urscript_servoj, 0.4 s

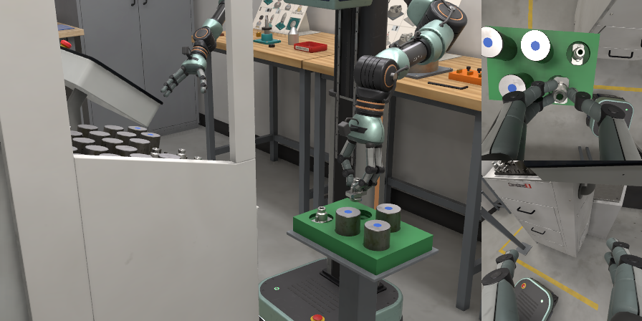R joints -48 64 112 135 -10 3, 372 -326 93, 65 49 -57, 53 -84 -12, 126, tips 0 -75 146, 12 74 147, -12 74 147. L joints 1 58 75 59 -70 81, 455 614 88, 23 4 -97, 7 -100 -2, 14, tips 0 16 144, 12 -14 146, -12 -16 146. Torso joints 893. Base. Camera 1349 1575 620, -50 -79 -35, -84 54 -3
servoj([-0.8379, 1.1107, 1.9593, 2.3565, -0.1802, 0.0541]) # right
rq_move(0) # right
set_thumb([0.000, -0.075, 0.146]) # right
set_index([0.012, 0.074, 0.147]) # right
set_middle([-0.012, 0.074, 0.147]) # right
servoj([0.0224, 1.0037, 1.3004, 1.0272, -1.2163, 1.4111]) # left
rq_move(228) # left
set_thumb([0.000, 0.016, 0.144]) # left
set_index([0.012, -0.014, 0.146]) # left
set_middle([-0.012, -0.016, 0.146]) # left
set_torso([0.893])
set_base([0.000, 0.000, 0.0000])

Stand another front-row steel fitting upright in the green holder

servoj([-0.8405, 1.1116, 1.9602, 2.3694, -0.1784, 0.0407]) # right
servoj([0.0870, 0.9165, 1.1754, 0.9416, -1.2203, 1.3412]) # left
rq_move(255) # left
set_thumb([0.000, -0.010, 0.130]) # left
set_index([0.012, 0.006, 0.137]) # left
set_middle([-0.012, 0.008, 0.135]) # left
set_base([0.000, 0.000, 0.0004])
